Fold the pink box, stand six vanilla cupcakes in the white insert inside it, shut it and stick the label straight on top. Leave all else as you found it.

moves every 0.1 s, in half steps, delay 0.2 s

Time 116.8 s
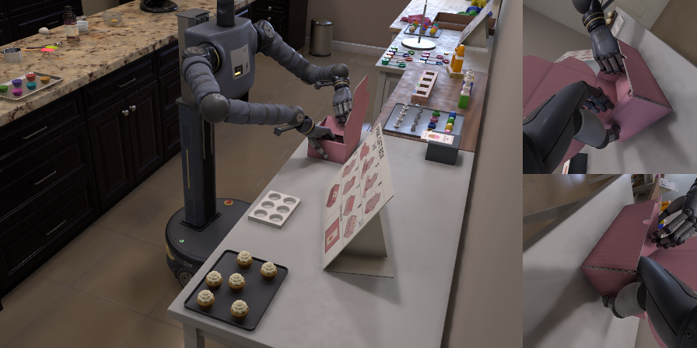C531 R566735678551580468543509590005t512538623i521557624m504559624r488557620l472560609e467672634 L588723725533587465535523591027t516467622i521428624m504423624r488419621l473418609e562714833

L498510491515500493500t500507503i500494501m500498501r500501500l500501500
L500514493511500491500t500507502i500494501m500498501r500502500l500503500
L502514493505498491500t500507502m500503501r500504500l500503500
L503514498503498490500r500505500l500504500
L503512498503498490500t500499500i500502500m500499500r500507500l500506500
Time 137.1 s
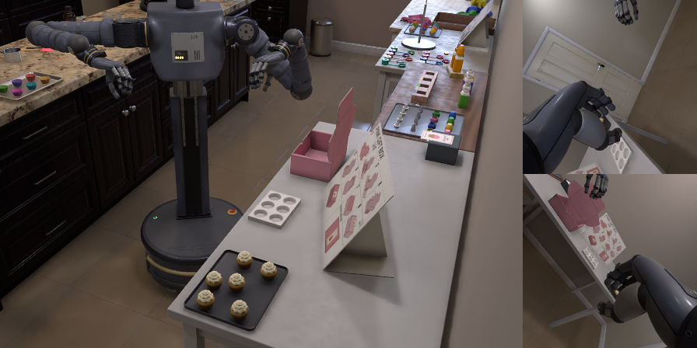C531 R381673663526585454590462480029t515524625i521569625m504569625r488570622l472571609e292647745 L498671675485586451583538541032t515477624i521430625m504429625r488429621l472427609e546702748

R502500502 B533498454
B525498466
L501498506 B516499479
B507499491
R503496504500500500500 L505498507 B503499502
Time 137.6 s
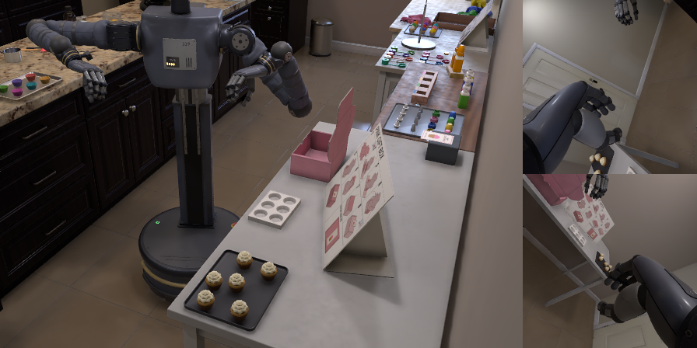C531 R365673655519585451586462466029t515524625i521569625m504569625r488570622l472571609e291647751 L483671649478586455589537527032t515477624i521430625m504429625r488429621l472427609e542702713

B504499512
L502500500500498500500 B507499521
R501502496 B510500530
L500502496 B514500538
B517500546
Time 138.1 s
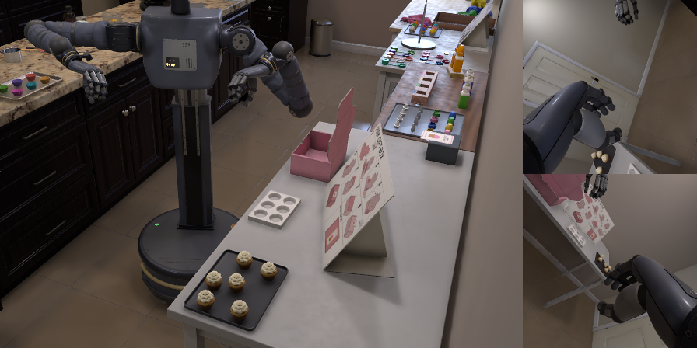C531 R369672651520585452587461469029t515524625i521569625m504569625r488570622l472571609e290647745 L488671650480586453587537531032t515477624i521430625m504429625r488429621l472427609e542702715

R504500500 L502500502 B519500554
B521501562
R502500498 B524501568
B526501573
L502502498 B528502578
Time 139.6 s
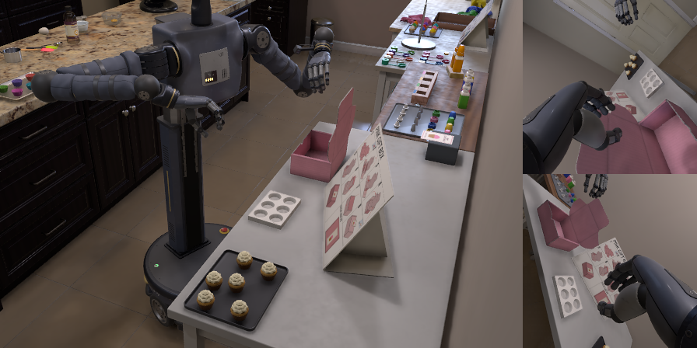C531 R476673600549585482582462542029t515524625i521569625m504569625r488570622l472571609e355647605 L558671685520586453537537585032t515477624i521430625m504429625r488429621l472427609e548702770

R499498501 B523502563
B521502556
B519502550
R497500500 B516501541
B513501534
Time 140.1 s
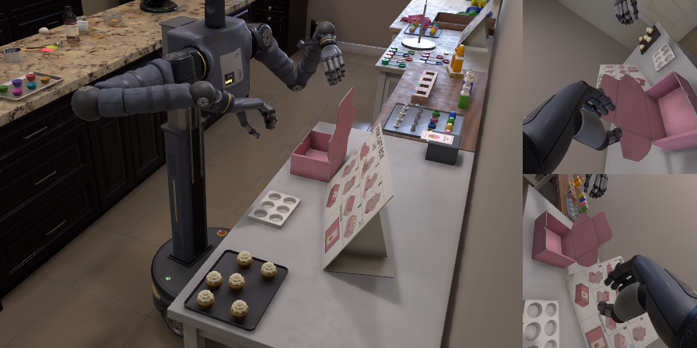C531 R510673603552585493571462559029t515524625i521569625m504569625r488570622l472571609e391647580 L570671704530586459517538591032t515477624i521430625m504429625r488429621l472427609e541702785

L497498500 B510501526
B507501518
R496498500 L499500498 B503501509
hold
hold
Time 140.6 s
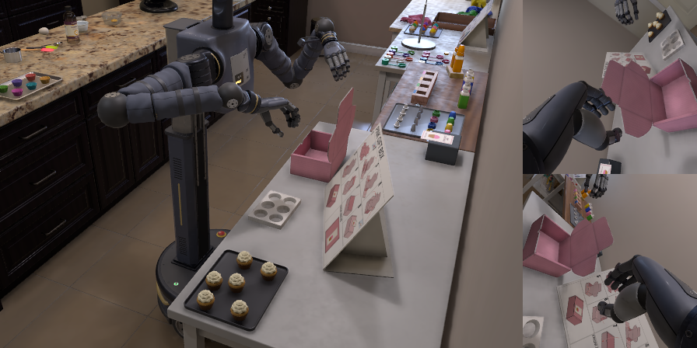C531 R523673606552585498565462565029t515524625i521569625m504569625r488570622l472571609e406647573 L574671712534586462509537592032t515477624i521430625m504429625r488429621l472427609e538702790

hold
hold
hold
L500500500
R500500500
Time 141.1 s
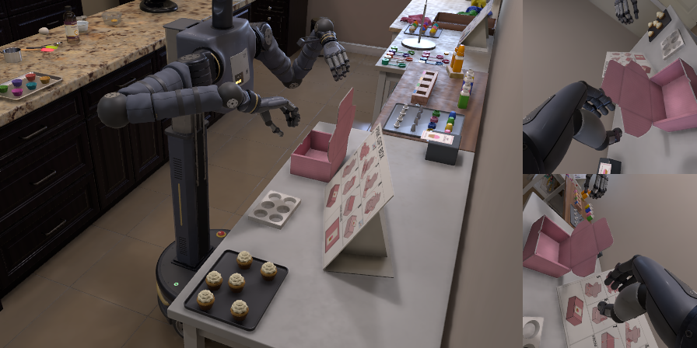C531 R522673606552585498565462565029t515524625i521569625m504569625r488570622l472571609e406647573 L574671712534586462509537592032t515477624i521430625m504429625r488429621l472427609e538702790

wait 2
B500500500
Rt500499500i500503500m500501500
Rt500490501i501512502m500507501r500494497l501499500
Rt500477501i502525501m501520502r501480484l504485494
Rt500471500i502527500m502530501r502471464l507469477
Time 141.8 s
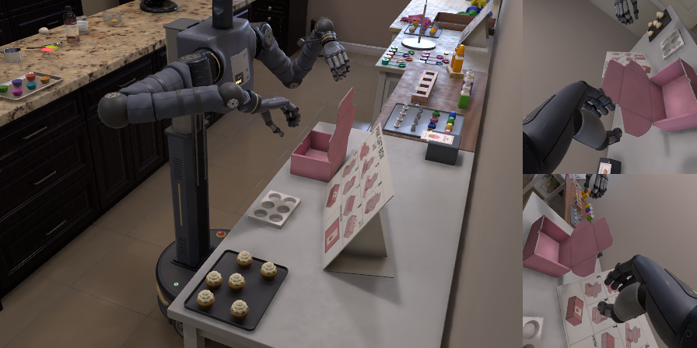C531 R522673606552585498565462565031t515524625i521571626m504569625r488569622l472571609e406647573 L574671712534586462509537592032t515477624i521430625m504429625r488429621l472427609e538702790

Rt500474497i502523497m502529499r502479456l506470459
Rt500484497i501513497r501491466l502485460
Rr501500481l500498475
Rl500501493
Rl501500498
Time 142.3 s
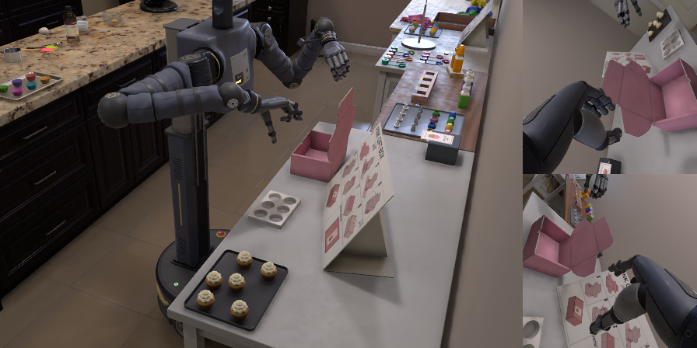C531 R522673606552585498565462565096t515490624i524603625m506604626r490539575l479537570e406647573 L574671712534586462509537592032t515477624i521430625m504429625r488429621l472427609e538702790

R499522494500500507500r500500498l500500498
R495560484501502521500l500500498
R495584477502502527500l500501499
R496590474502502529500t500501500i500499500m500499500
R495590477502502529500t500504501i500498500m500498500
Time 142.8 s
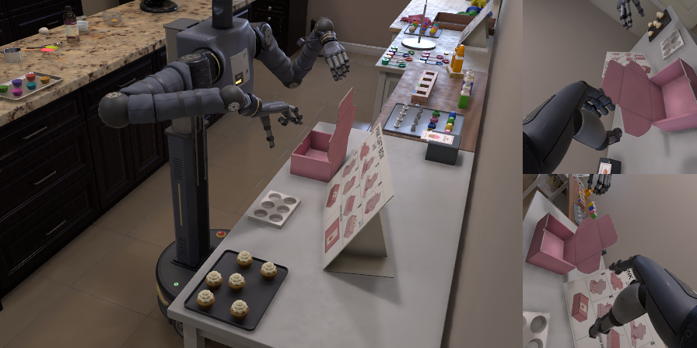C531 R521681604544590498569468565096t515487623i524605625m506606625r490540566l479538560e408646572 L574671712534586462509538592032t515477624i521430625m504429625r488429621l472427609e538702790

R494590478502504529500t500509502i500496501m500495500r500500498l500500498
R493590476502504529500t500501501i500503499m500499500r499500500l501500500
R494590475502502529500r500500501l500500501
R495590477502502529500l500500501
R495590477502502529500
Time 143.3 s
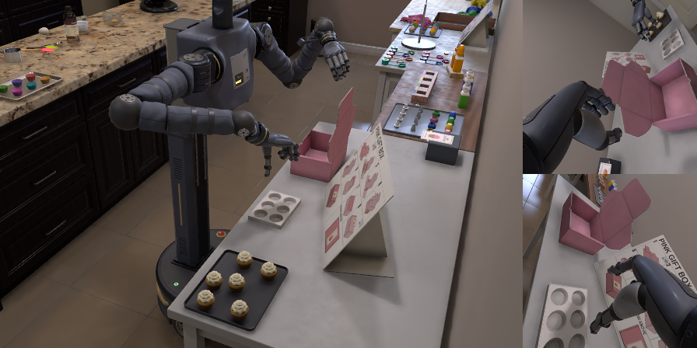C531 R519703598521598499576484563092t515493624i523598627m506602625r490540565l479539559e416646568 L574671712534586462509537592032t515477624i521430625m504429625r488429621l472427609e538702790

R496568482499502522500
R498530492
R497504499499500503500
hold
hold
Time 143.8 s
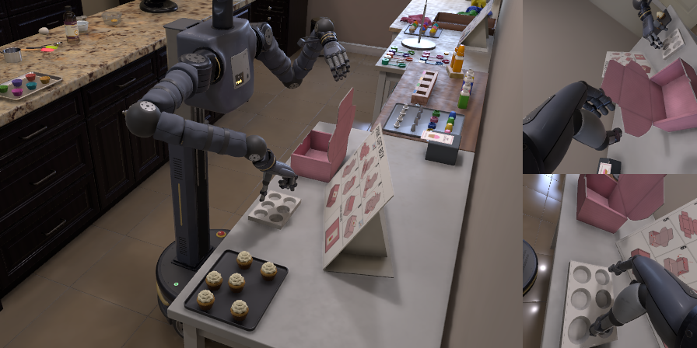C531 R518722593500600500579500561096t515490624i523601626m506604625r490540566l479539560e426649564 L574671712534586462509537592032t515477624i521430625m504429625r488429621l472427609e538702790

hold
hold
hold
R502500499
hold
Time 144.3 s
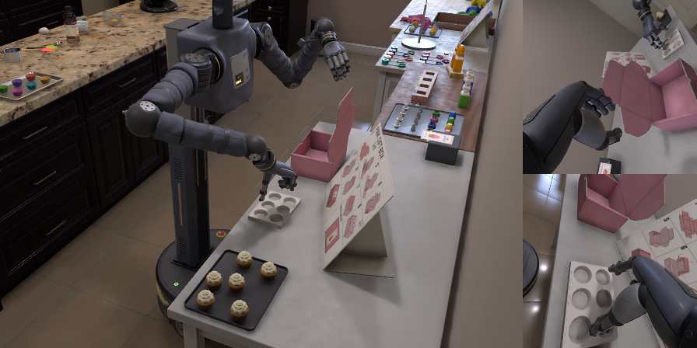C531 R517722593500600500579500562096t515489624i523601626m506604625r490540566l479539560e426649564 L574671712534586462509537592032t515477624i521430625m504429625r488429621l472427609e538702790

hold
hold
hold
R498534501
R498566501t500507501i500499500m500496500
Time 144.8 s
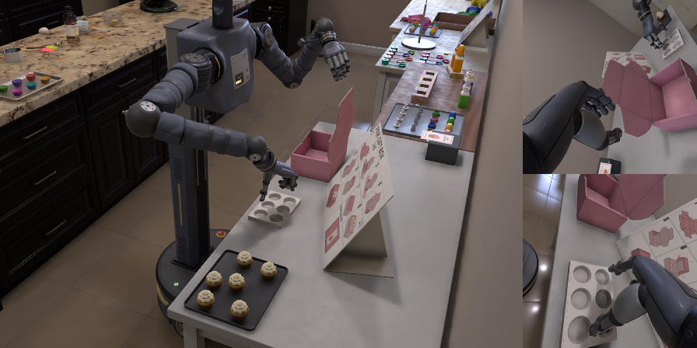C531 R518722593500600500579500561096t515489624i523601626m506604625r490540566l479539560e427649564 L574671712534586462509537592032t515477624i521430625m504429625r488429621l472427609e538702790

R498572501i500498500m500495500e524508493
R499554498i500499499m500495500
R501528497m500496500
R498510501i501504498
Rt500503500i501507498
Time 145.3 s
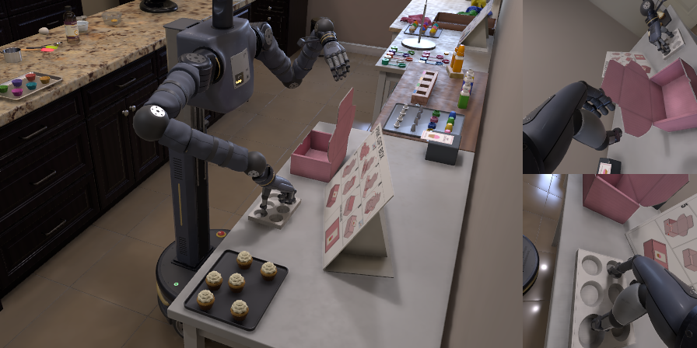C531 R518736593500600500579500561085t515496625i523595627m506599625r490540566l479539560e431651563 L574671712534586462509537592032t515477624i521430625m504429625r488429621l472427609e537702790

Rt500508501i501505499m500497500r500500498l500500498
Rt500511501i500502499m500494500r500500497l501500497
Rt500511501
Rt500511501i500498501m500493501r500500497l501501497
Rt501511501i500497501r500500497
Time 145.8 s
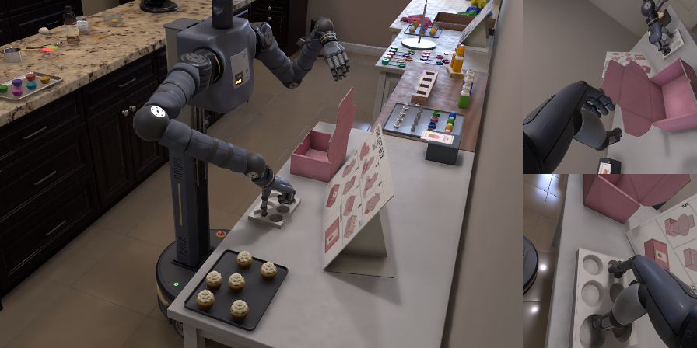C531 R517736593500600500579500562083t515500625i523598627m506597625r490540564l479539558e431651563 L574671712534586462509537592032t515477624i521430625m504429625r488429621l472427609e537702790

Rm500493501l500500498
Rr500500497l500500498
hold
Rm500494500r500500497l500501498
hold
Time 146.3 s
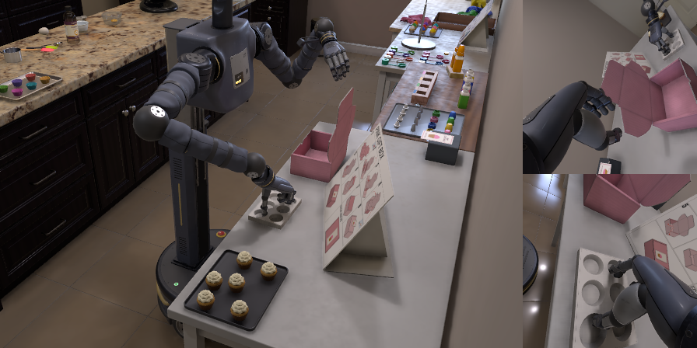C531 R517736593501600500579499562080t515501625i523597627m506596625r491540560l479540554e431651563 L574671712534586462509538592032t515477624i521430625m504429625r488429621l472427609e537702790

hold
R500458500r499501499l500501498
R501416502
R506410513
R511430526t500509500i501496500m499495500r500501499
R523448545500500500500
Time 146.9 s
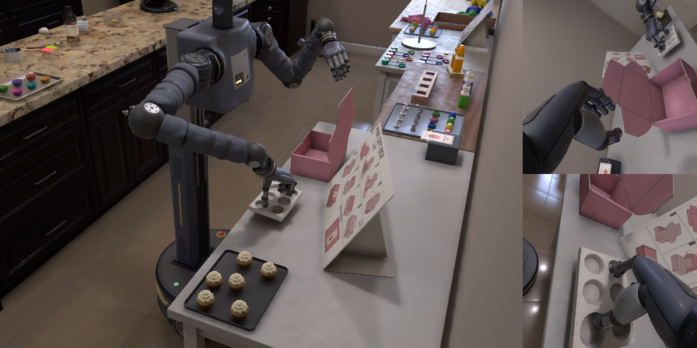C531 R518723594500600500579500561079t515502625i523597627m507595625r490541557l478541551e427648564 L574671712534586462509537592032t515477624i521430625m504429625r488429621l472427609e538702790

R534460563
R542466580500498500500t500510500i501496501r500502499
R545468589e580494486
R549472595e591492488
R549476595e599490493
